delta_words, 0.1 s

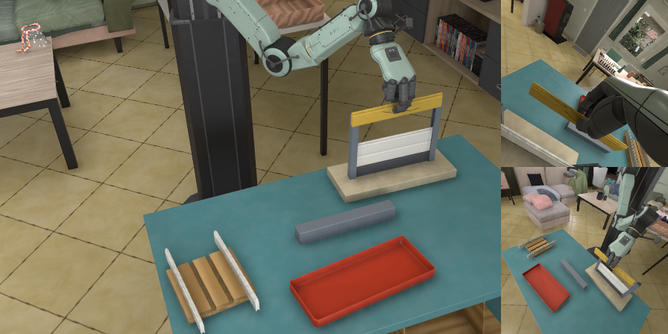R 336 809 1298, 1 100 -5, 27 -5 -96, 4, tips 20 43 148, 31 66 150, 8 66 150, -13 51 67. Camera 1900, -4 61 79, 100 7 0

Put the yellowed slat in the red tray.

R left 15 down 10 near 48 tipnear 4 ccw 1 tipright 1 close 4t502521492i498490496m499490495r500500500
